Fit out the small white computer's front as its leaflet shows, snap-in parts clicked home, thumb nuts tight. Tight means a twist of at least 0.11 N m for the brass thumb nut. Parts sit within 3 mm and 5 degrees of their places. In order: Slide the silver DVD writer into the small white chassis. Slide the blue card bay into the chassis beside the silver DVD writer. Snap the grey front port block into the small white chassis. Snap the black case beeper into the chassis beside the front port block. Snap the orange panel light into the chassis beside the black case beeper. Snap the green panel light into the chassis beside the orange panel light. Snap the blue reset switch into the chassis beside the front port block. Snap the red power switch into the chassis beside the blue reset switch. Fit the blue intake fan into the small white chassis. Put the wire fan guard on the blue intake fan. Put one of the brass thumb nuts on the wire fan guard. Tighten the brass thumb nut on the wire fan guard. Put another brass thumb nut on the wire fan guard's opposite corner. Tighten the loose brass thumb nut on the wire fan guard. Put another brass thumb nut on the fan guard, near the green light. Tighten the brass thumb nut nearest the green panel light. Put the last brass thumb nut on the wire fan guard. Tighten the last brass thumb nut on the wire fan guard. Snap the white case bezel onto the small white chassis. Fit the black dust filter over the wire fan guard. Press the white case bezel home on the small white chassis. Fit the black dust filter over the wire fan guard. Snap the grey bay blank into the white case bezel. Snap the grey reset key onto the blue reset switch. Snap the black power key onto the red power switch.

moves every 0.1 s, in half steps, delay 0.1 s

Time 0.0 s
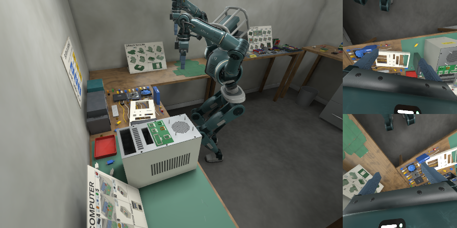C537 R507567587500600499501499400110e557548630 L514587478500600500501500400110e583560464

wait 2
L503500497
L504498493502498504500
L507498487503496506500
L509498481504496507500e522504491
L512498478504496507500e528504491
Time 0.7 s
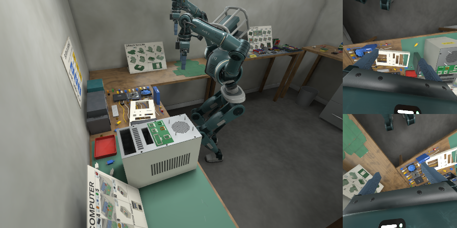C537 R507567587500600499501499400110e557548630 L515587476498600501502501400110e584561462

L515498475506494511500e533508485
L516500471507494512500e536514479
L517502467509494514500e540518477
L519504468512492514500e542524476
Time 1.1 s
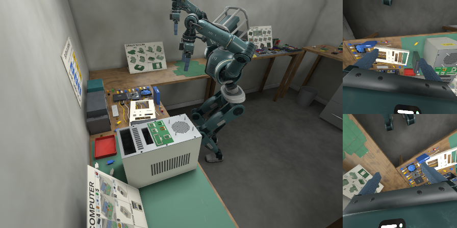C537 R507567587500600499501499400110e557548630 L518586471491599505506506400110e591562459

L519506468513492515500e544528476
L519510468515494516500e546534474
L517514470513496518500e544540473
L513518474515496519500e543546472
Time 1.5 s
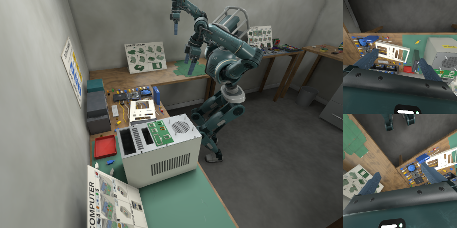C537 R507567587500600499501499400110e557548630 L522588465479597514509516402110e600568454

L509520481518498519500e540550472
L507522487520500519500e534556472
L500524494522502520500e526562472
L493524504521504522500e520562475
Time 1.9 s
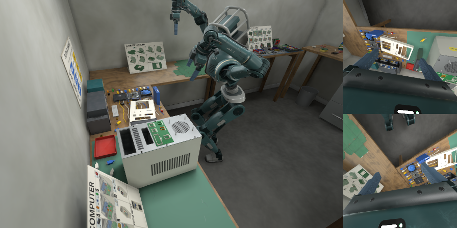C537 R507567587500600499501499400110e557548630 L524592460466590525508530405110e608579448

L488522513521508522500e512566476
L482520525521510522500e502566477
L476518535521512522500e492566479
L473516546519514521500e482566481
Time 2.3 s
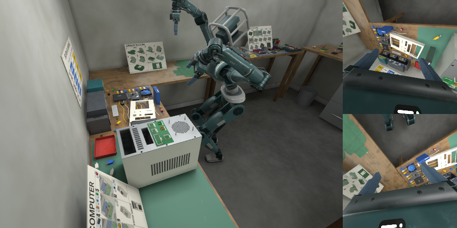C537 R507567587500600499501499400110e557548630 L521596463454579540497544410110e611593443

L472520553520516513500e470564483
L468534561521514501500e451562485
L468552569521514487500e433560487
L469560580515516475500e418552494
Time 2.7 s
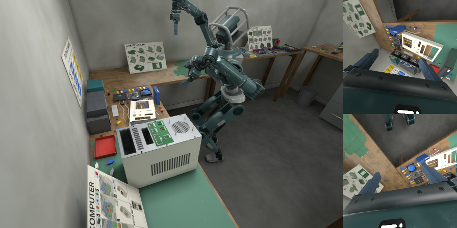C537 R507567587500600499501499400110e557548630 L516601474452567556484556419110e605606439

Re500498503 L472560589506516470500e408538502
Re501498501 L475556594499516469500e404522509
Re500502500 L481546597492518471500e404508515
Re501500499 L488540595485516472500e406494522
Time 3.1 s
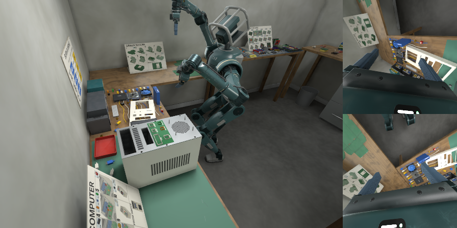C537 R507567587500600499501499400110e557548630 L510613492472571565487564424110e587614439

L495532591478514477500e410482528
L499526584472512480500e418470532
L501524572470510483500e428462534
L503520561468508487500e436456536
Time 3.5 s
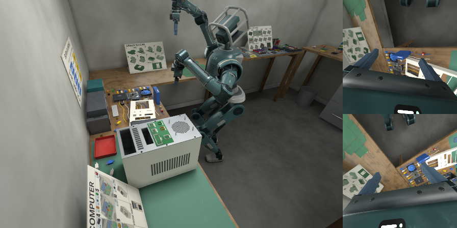C537 R507566587500600499501499400110e557548630 L508620511493583555489554417110e568611445

L506516549466506490500e447450536
L506514541466504493500e455450537
L505512530466500495500e460454537
L504508523467498500500e470452535
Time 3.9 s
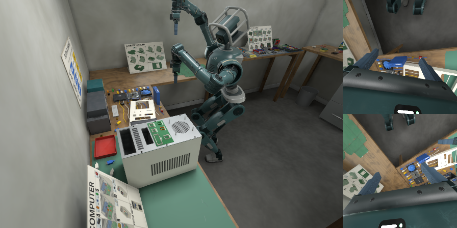C537 R507567587500600499501499400110e557548630 L509624522502594533489533406110e556601453

L505506515469498501500e478452532
L505504510475498501500e484458529
L502502507479498502500e487468523
L500502503482496502500
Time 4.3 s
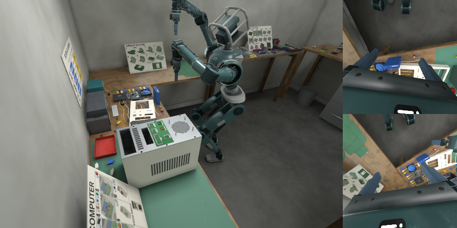C537 R507567588500600499501499400110e557548630 L510626525502599512490512401110e551592459

L500502500485498502500e493478516
L500500500490498502500
hold
hold
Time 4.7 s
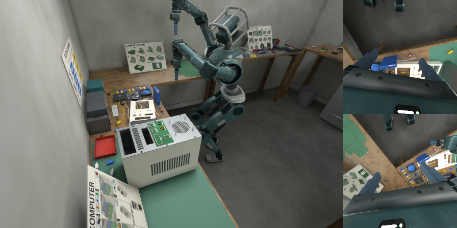C537 R507567587500600499501499400110e557548630 L510626526500600501492501400110e549587463

hold
R500494500 L500494500
R500480500e499484499 L500480500e500478503
R500462500e499466499 L500462500e500460503
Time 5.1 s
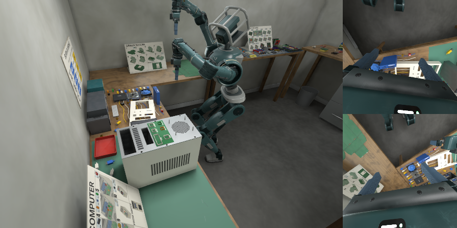C537 R507566587500600499501499400110e557548630 L510625526500600501492501400110e549587463

R500450500e501454496 L501450501e500450503
R500448500e505452489 L501448501e499454501
R500452500e503454494 L500452500e499456501
R501460499e496458504 L500460500e499458501
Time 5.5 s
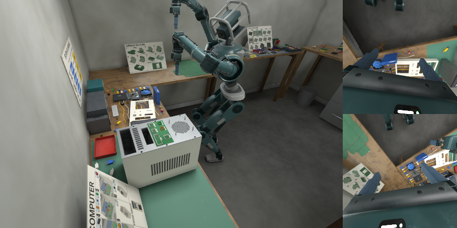C537 R507555587500600499501499400110e557540628 L510615526500600501492501400110e549578463

R500472500e495460514 L500470500e499460499
R500486500e498474511
Re500490506
hold
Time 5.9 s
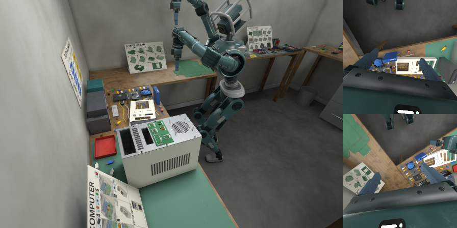C537 R507551587500600499501499400110e557532630 L510610526500600501492501400110e549571463

hold
R500498500
R500498503 L500498500
R499496516500506500500
R500498533500512500500e516490521
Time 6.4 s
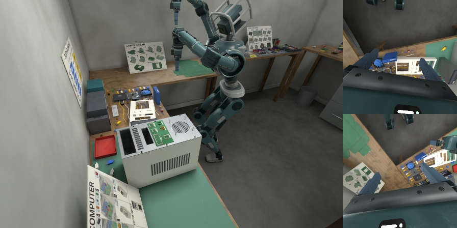C537 R507550588500600499501499400110e557532630 L510610526500600501492501400110e549571463

R502522559500522500500e526486554
R503550582500528500500e524496591
R502566595500532500500e516512611
R500568593500534500500e508524612
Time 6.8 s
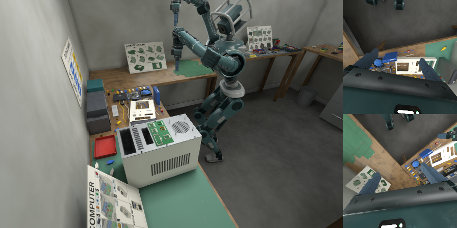C537 R507555598500600499487499401110e561531641 L510610526500600501492501400110e549571463

R503566590500534500500e509530602
R503566590500534500500e509538599
R503566593500534500500e512542590
R502568592500532500500e509550587
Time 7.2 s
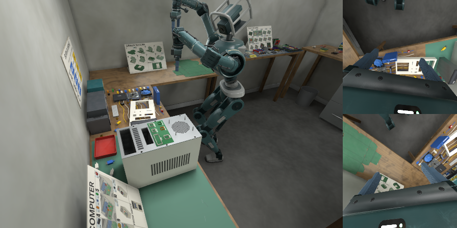C537 R508569618500600499463499407110e563537663 L510610526500600501492501400110e549571463

R502568592501532499500e511554582
R502566592501534499500e511562579
R502566592500534500500
R503568593500534500500
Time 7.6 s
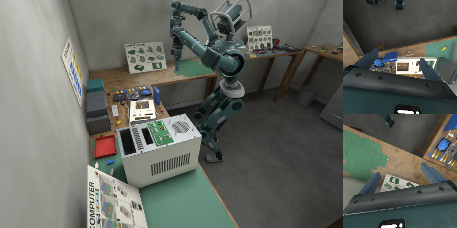C537 R508584637500600499442499418110e565548681 L510610526500600501492501400110e549571463

R503566593503532500500e523566560
R502566592503532500500
R500566591500532500500
R501562583500530500500e521566542
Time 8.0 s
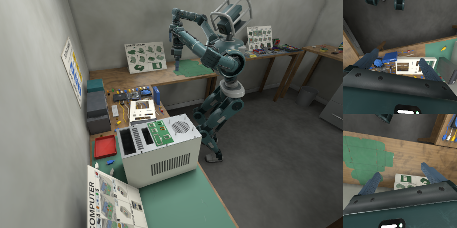C537 R509598656500600500424500435110e570562694 L510610526500600501492501400110e549571463

R502554562500522500500
R501546537503514500500
R499526516
R500508503500502500500
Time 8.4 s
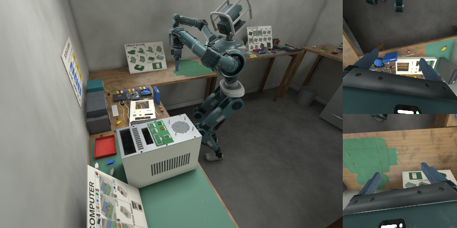C537 R509610669500600500414500448110e574573700 L510610526500600501492501400110e549571463

R500500500
hold
hold
B504503503
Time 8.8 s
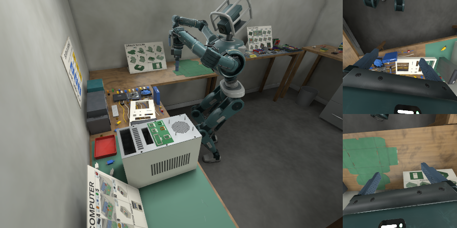C537 R509611670500600500414500449110e575574701 L510610526500600501492501400110e549571463

B511507507
B520513512
L497502497499500499500 B527519517
B534524522
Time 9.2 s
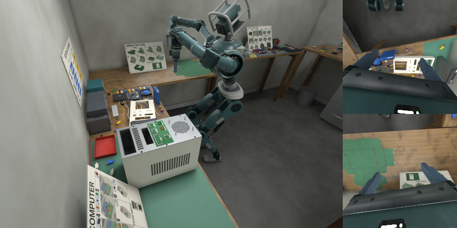C537 R501611664500600500415500447110e568574697 L506610520500600500495500400110e547571459

L499502499500500500500 B541528526
B546532530
B551536532
L500500497 B554538535
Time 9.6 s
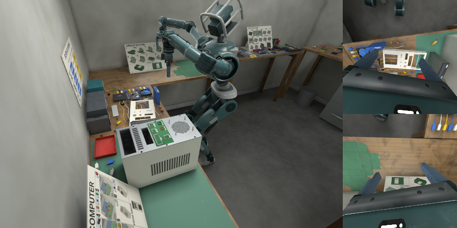C537 R477611643500600500420500440110e544574682 L493610499500600500503500400110e540571443

B556539536
B556540537
B556541536
B556540536
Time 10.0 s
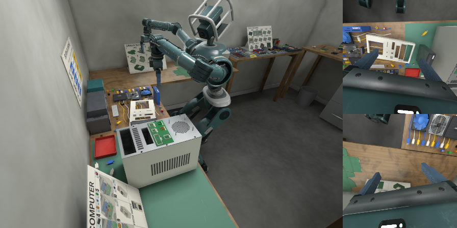C537 R448611611500600500426500432110e510573658 L479610470500600500513500401110e531571420

B554538535
B550535533
B545531529
B539527525
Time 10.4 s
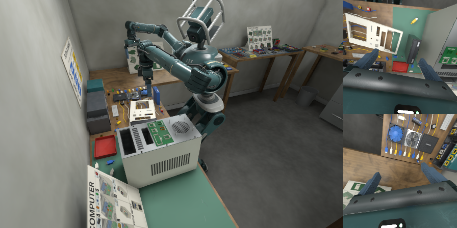C537 R424611579500600500433500425110e480573631 L468610441500600500523500403110e525571396

B533523521
B526518517
B519513512
B511507507
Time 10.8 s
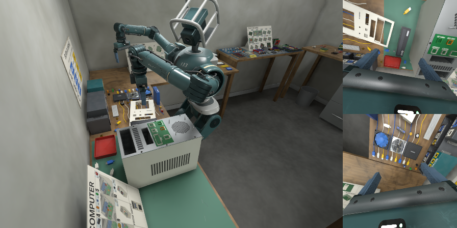C537 R411611558500600500438500422110e463573612 L464610424500600500528500404110e523571381

hold
hold
hold
hold
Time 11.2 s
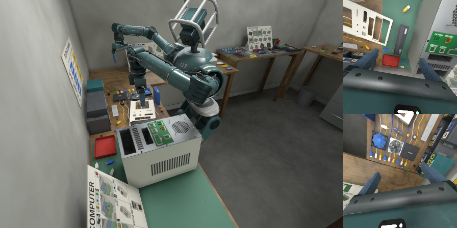C537 R410611556500600500438500421110e459573609 L463610422500600500529500404110e522571378

hold
L501504499500500500460
L503514500500500500460
L504546498500500500460
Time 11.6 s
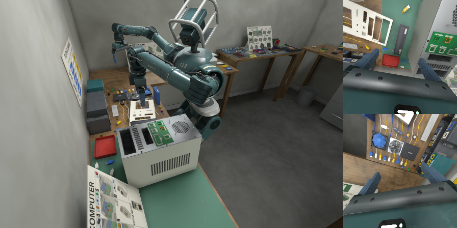C537 R410611556500600500438500421110e460574609 L463610422500600500529500404104e522571378

L504576496500502500460
L504590496501502499467
L504586496
L504576498500500500500e501526493
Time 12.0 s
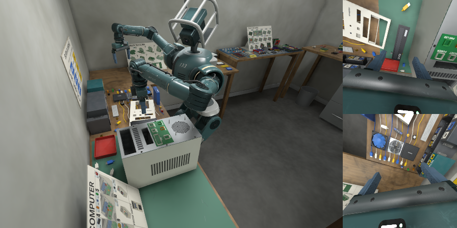C537 R410611556500600500438500421110e460574609 L464625422501600501528500404068e523577375

L503564500e501516496
L500554500e498518496
L500542500
L500526500
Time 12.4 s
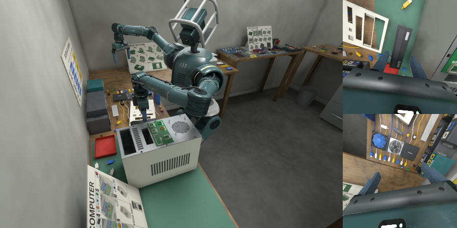C537 R409611556500600500438500421110e460573609 L464638421500600500528500404057e523582374

hold
hold
hold
L497524500499502499500
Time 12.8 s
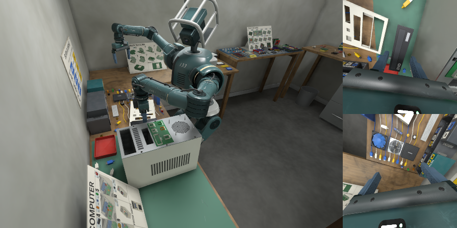C537 R409611556500600500438500421110e460573609 L465641422500600500528500404057e523583374

L496550502
L497560503499502499500
L499548501
L500528500
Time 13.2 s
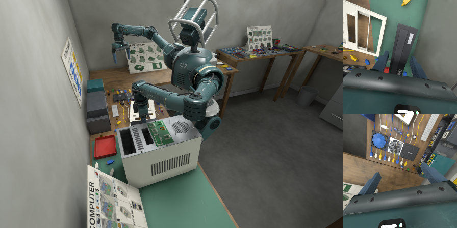C537 R409611556500600500438500421110e460573609 L464650422501600499527499404057e521586374

hold
hold
L500500500500500500473
hold
hold
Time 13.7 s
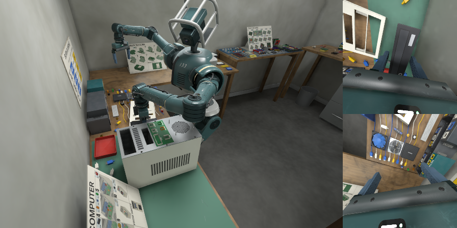C537 R410611556500600500438500421110e460573609 L464652422501600499527499404057e521588374

hold
hold
hold
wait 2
L500472500
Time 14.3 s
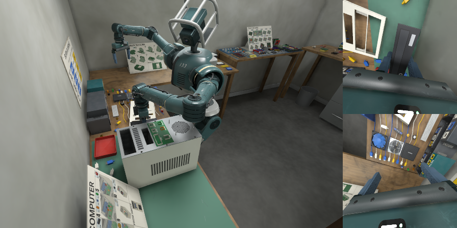C537 R409611556500600500438500421110e460573609 L464652422501600500527499404041e521588374

L500446500e506472503
L499426499500498503500
L498418496500496503500
L497406492500492500500
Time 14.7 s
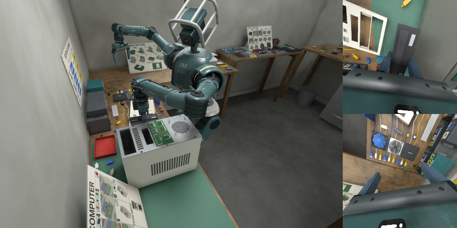C537 R409611556500600500438500421110e460574609 L464642422501600500528499404041e522584374

L497396489500488500500
L498390487499486501500e510454510
L497386486500486503500
L497384486500486503500
